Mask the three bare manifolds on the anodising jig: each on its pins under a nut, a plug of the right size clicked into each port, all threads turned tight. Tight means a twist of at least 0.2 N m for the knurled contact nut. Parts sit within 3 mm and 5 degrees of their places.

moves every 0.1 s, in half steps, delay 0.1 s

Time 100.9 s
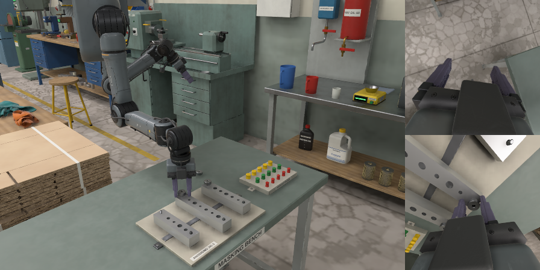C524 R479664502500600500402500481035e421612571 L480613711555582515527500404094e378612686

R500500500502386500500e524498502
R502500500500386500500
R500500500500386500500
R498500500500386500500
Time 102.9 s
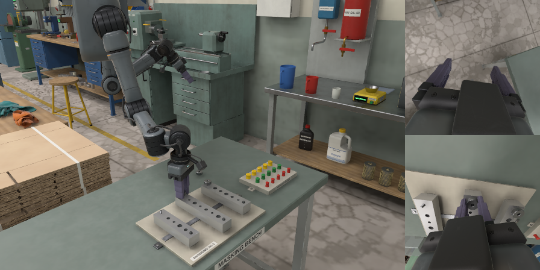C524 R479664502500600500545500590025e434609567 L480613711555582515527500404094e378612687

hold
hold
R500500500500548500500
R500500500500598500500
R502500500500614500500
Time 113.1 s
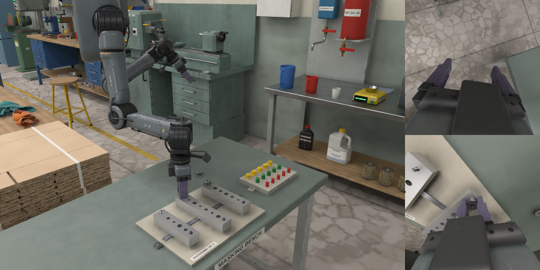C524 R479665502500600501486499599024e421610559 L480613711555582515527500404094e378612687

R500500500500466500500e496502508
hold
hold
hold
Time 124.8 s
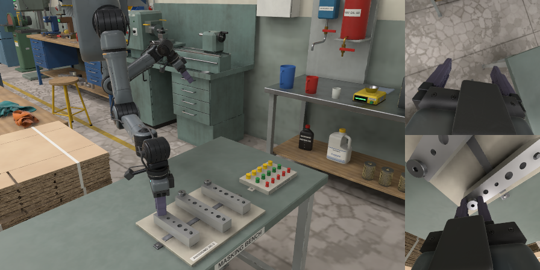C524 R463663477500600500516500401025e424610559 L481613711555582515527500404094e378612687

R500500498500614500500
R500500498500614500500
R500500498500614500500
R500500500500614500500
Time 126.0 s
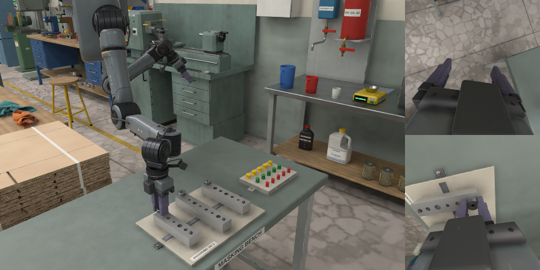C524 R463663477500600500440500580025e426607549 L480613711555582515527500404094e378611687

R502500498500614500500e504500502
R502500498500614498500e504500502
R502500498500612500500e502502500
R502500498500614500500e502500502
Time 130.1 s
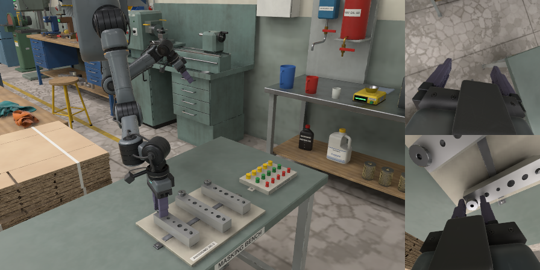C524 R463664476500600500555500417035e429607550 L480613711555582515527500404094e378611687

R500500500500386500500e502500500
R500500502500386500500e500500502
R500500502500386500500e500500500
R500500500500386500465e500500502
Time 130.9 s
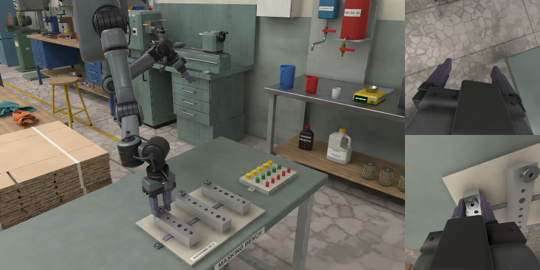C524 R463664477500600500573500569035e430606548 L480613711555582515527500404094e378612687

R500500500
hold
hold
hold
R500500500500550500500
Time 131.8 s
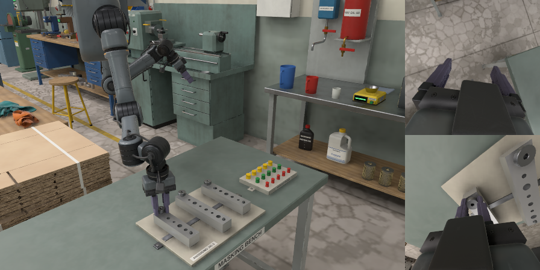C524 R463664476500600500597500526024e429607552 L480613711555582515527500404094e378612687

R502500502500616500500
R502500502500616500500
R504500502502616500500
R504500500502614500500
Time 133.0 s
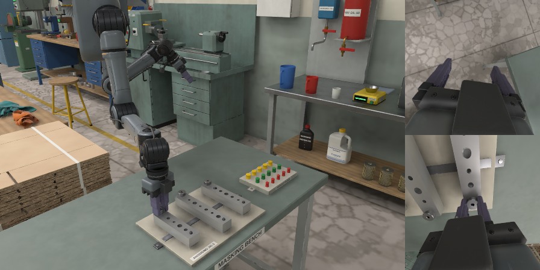C524 R463664477500600500427500432024e423610558 L480613711555582515527500404094e378612687

R504500494500616498500
R504500494498614500500
R502500494498614500500
R502500494498616500500e514492474
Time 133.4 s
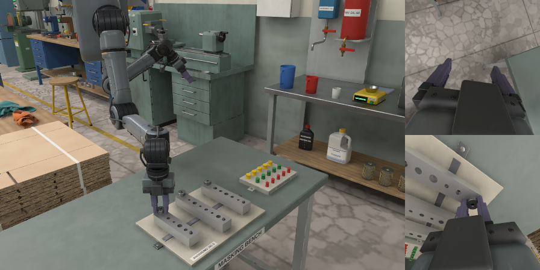C524 R463664477500600501401500514024e423609555 L480613711555582515527500404094e378612687

R502500494498616500500
R500502494498616500500
R500502494500616500500
R498502496500616500500e512494486
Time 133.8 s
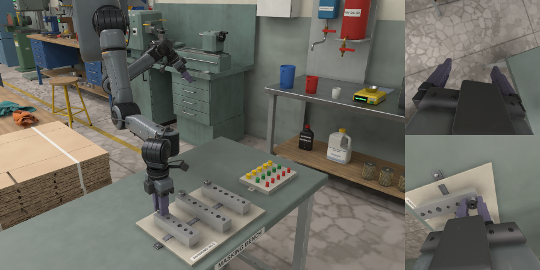C524 R463664477500600500448500586024e426607550 L481613711555582515527500404094e378612687

R498502496500616500500e504498496
R498502498500614502500e502500500
R498502498500614502500e502498500
R498502498500616500500e500498500
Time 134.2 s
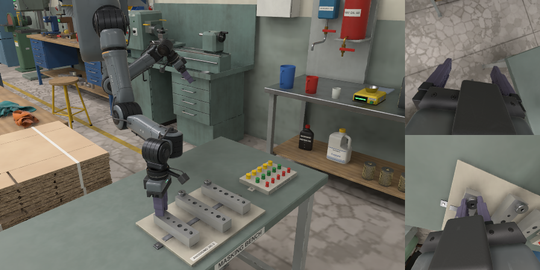C524 R463664477500600500533500594024e428606549 L481613711555582515527500404094e378612687

R498502500500616500511e500500498
R498502500500616500500e500500498
R500502500502606500500e502498498
R500502502502564500500
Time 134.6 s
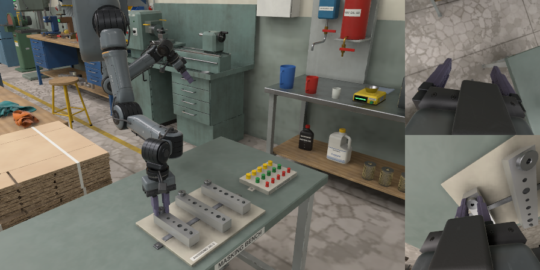C524 R463664476500600500594500533024e428606548 L481613711555582515527500404094e378612687

R502500502500522500500
hold
hold
hold
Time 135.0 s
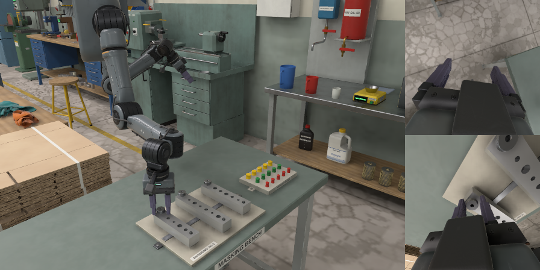C524 R463664477500600500600500505035e428606548 L480613711555582515527500404094e378612687

hold
R500500500500450500500
R500500498500402500500
R498502500500388500500
R498500500500386500500
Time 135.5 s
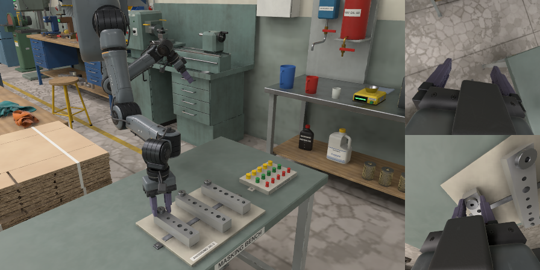C524 R463664476500600500586500551035e427607550 L480613711555582515527500404094e378612687

R500500500500386500500
R500500500500386498500
R500500500500386498500
R500500500498386500500
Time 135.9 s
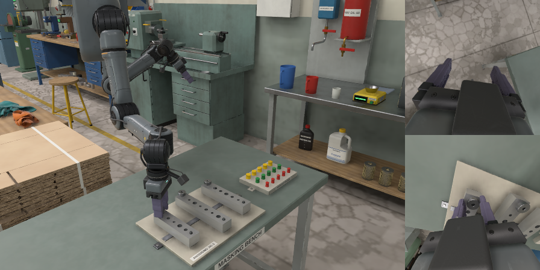C524 R463664476500600501515499599035e424609554 L480613711555582515527500404094e378612687

R500500500498388500500
R500500500500388500500
R500500500502386500500
R500500500502386500500
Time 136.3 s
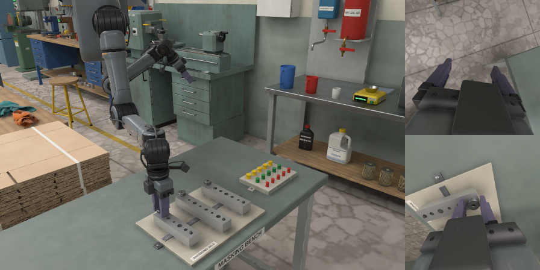C524 R463664476500600500433500574035e423609557 L480613711555582515527500404094e378612687

R500500500500386498500
R500500500500386498500
R500500500500386500500
R500500500500386500500
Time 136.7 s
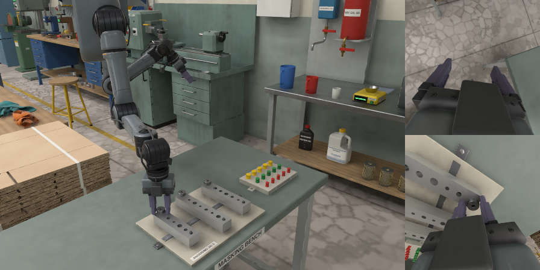C524 R463664476500600500400500495035e424610558 L480613711555582515527500404094e378612687

R500500500500388500500
R502500500500386500500
R502500500500386500500
R500500500500386500500e512492480
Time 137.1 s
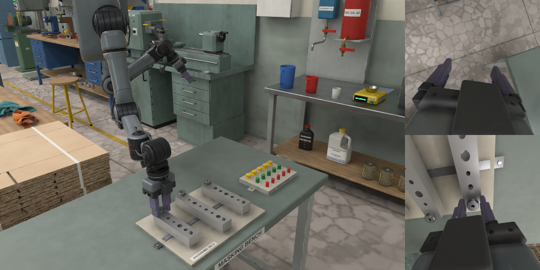C524 R463664476500600500441500419035e426609557 L480613711555582515527500404094e378612687

R500500500500386500500
R500500500500386500500
R500500500502386500500
R500500500502388500500
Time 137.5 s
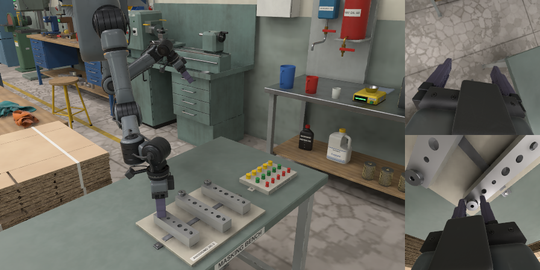C524 R463664476500600500525500403035e428608553 L480613711555582515527500404094e378612687

R500498498500388500500e506494484
R500500500500386500500e502498494
R500502502500386500500e500500500
R500500502500386500500e500500502
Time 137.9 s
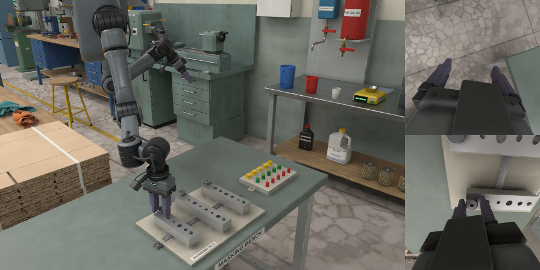C524 R463664476500600500591500458035e429606549 L480613711555582515527500404094e378612687

R500500500500386500500e500500502
R500500500500386500465e500500502
R500500500500386500500e500500500
R500500500500394500500
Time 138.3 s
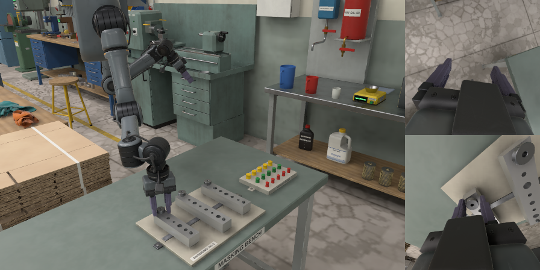C524 R463664476500600500590500543035e429606549 L480613711555582515527500404094e378612687

R500500500500434500500
hold
hold
R500500500500500500500
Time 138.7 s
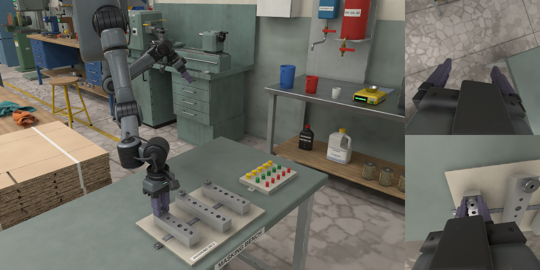C524 R463664476500600500566500575025e429606547 L481613711555582515527500404094e378612687

hold
hold
R500500500500550500500
R500500500500600500500
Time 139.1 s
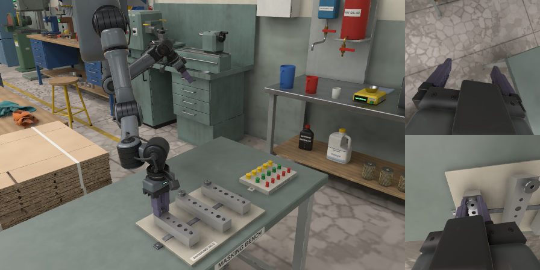C524 R463664476500600500570500572024e430605547 L480613711555582515527500404094e378612687

R500500500500614500500
R500500500500614500500
R502500500500616500500
R502500500500616500500
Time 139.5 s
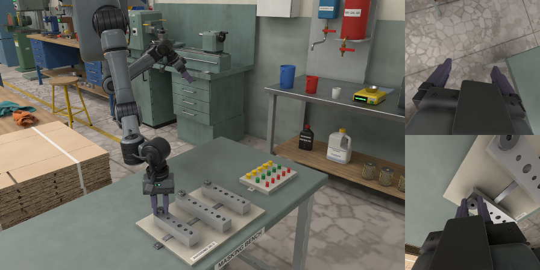C524 R463664476500600500600500493024e428608553 L480613711555582515527500404094e378612687

R502500500500616500500
R504500500500616500500
R504500500500616500500
R504500500500614500500
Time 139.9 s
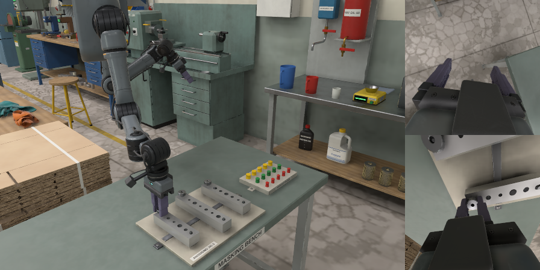C524 R463664477500600500558500418024e426609557 L480613711555582515527500404094e378612687

R504500498500614500500
R506500498500616500500
R506500498500616500500
R506500496500616500500
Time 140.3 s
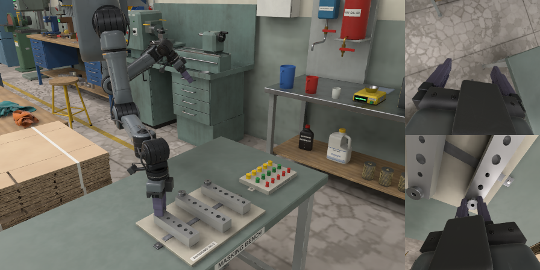C524 R463664477500600500474500404024e424610558 L480613711555582515527500404094e378612687

R506500496500616500500
R504500496500616500500
R504500494498616500500
R504500494498616500500
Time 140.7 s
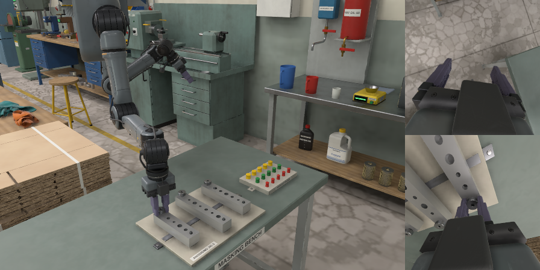C524 R463664477500600501409500460024e424610558 L480613711555582515527500404094e378612687

R504500494500616500500
R502500494500616500500e510492476
R502500494500616500500
R502500494500616502500
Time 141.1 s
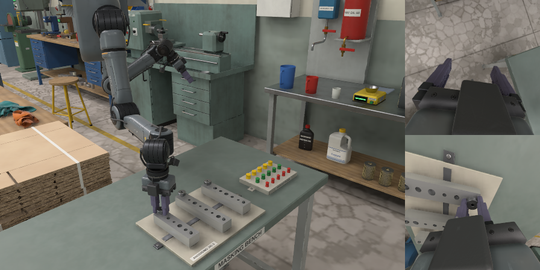C524 R463664477501600501411500545024e424609554 L481613711555582515527500404094e378612687

R500500494500616502500
R500500496500616500500
R500500496500616500500e514492484
R500500496500616502500e506496494
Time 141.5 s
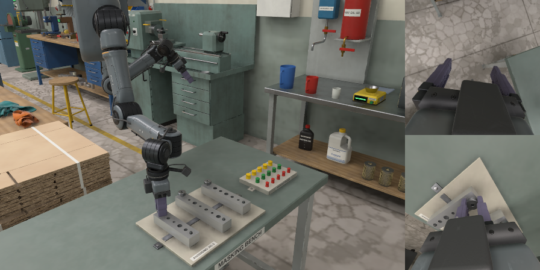C524 R463664477500600500479500598024e427607550 L481613711555582515527500404094e378612687

R498500498500616502500e502498498
R498500498500616500500e502500498
R498500498500614500500e500500498
R500500500500614500511e498500500
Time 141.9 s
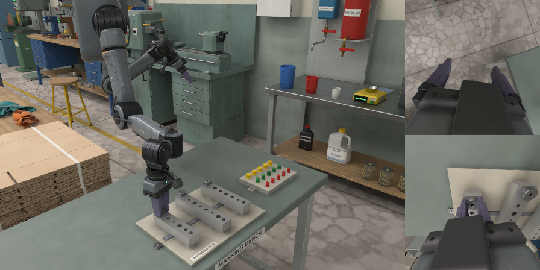C524 R463664476500600500563500578024e428606549 L481613711555582515527500404094e378611687

R500500500500614500500e500500500
R500500500500606500500e502498494
R500500500500566500500
R502500500500522500500
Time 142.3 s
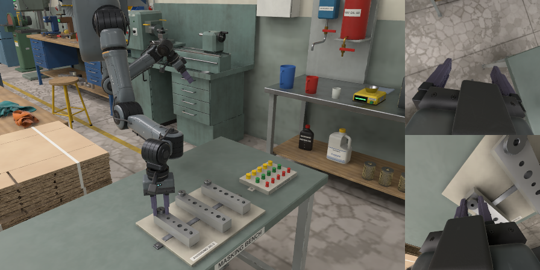C524 R463664476500600500600500509033e429606548 L480613711555582515527500404094e378612687

hold
hold
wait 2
R498500500500452500500
R500500500500402500500
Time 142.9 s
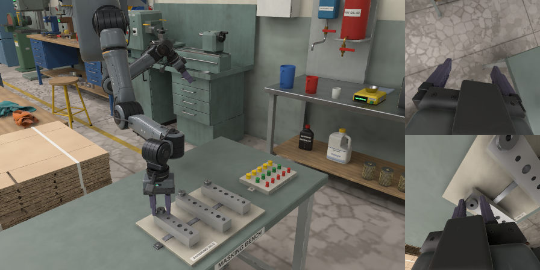C524 R463664476500600500600500505035e429606548 L480613711555582515527500404094e378612687

R498502502500388500500
R500500500500388500500
R500500500500388500500
R500500500500388500500
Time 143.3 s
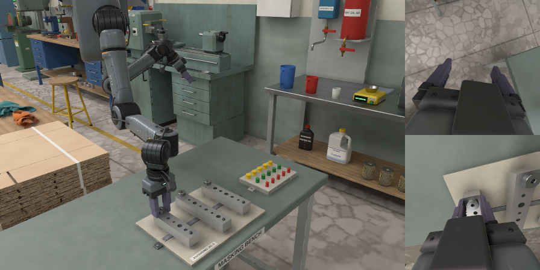C524 R463664476500600500566500576035e426608552 L480613711555582515527500404094e378612687

R500500500500386498500
R500500500500386498500
R500500500500388500500
R500500500500388500500
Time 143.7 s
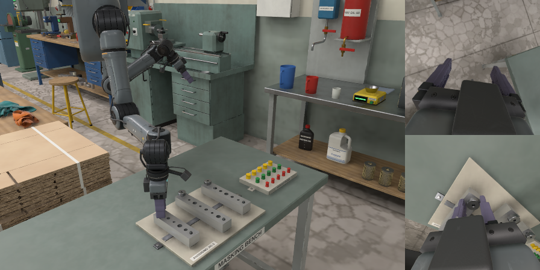C524 R463664476500600500483500599035e424609556 L480613711555582515527500404094e378612687

R500500500500388500500
R500500500500388498500
R500500500500388498500
R502500500500388500500
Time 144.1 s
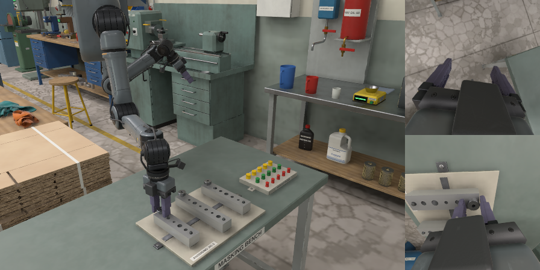C524 R463664476500600500414500550035e424610558 L480613711555582515527500404094e378612687

R502500500500388500500
R500500500500388500500
R500500500500386500500
R500500500500386500500
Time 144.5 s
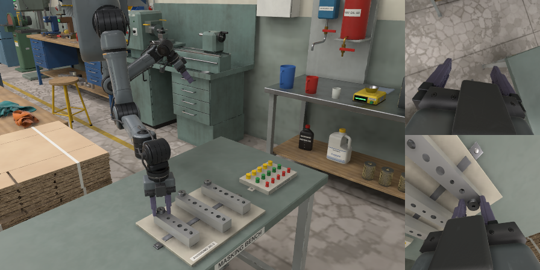C524 R463664476500600500406500466035e425609558 L481613711555582515527500404094e378612687

R500500500500388500500e512494484
R500500500500388500500
R500500500500388500500
R500500500500388500500
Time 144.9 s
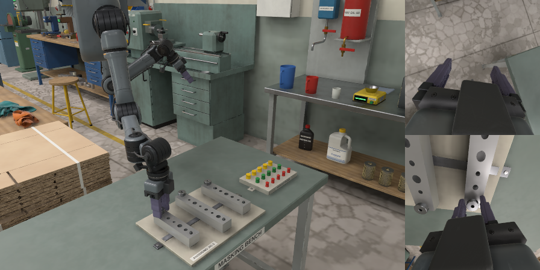C524 R463664476500600500466500406035e427608555 L480613711555582515527500404094e378612687

R500500500500386500500
R500500500500386500500
R500500500502388500500e508492480
R500500500502388500500e506494490
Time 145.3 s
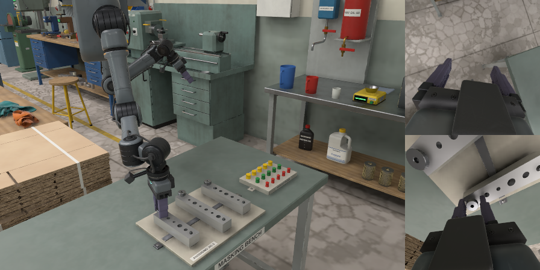C524 R463664476500600499551499414035e428607550 L480613711555582515527500404094e378612687

R502500500500388500500e502498496
R500500500500388500465e500500500
R500500500500388500500e500500502
R500500500500394500500e500500500
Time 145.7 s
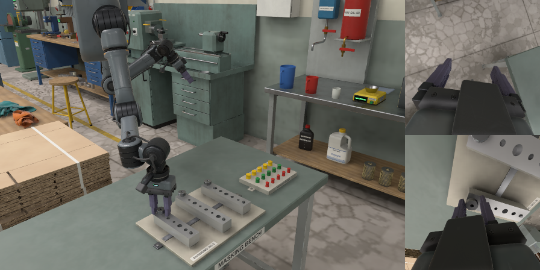C524 R463664476500600500599500484035e429606549 L480613711555582515527500404094e378612687

R500500500500434500500
hold
hold
hold
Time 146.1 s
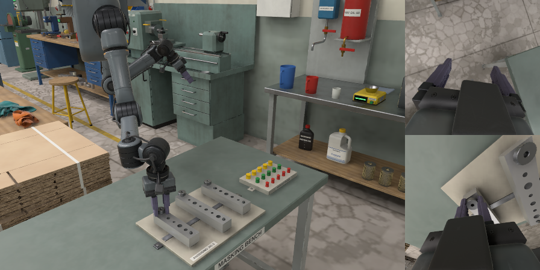C524 R463664476500600500594500534025e429606548 L480613711555582515527500404094e378612687

hold
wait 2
R502500500500548500500
R502500500500596500500
R502500502500612500500
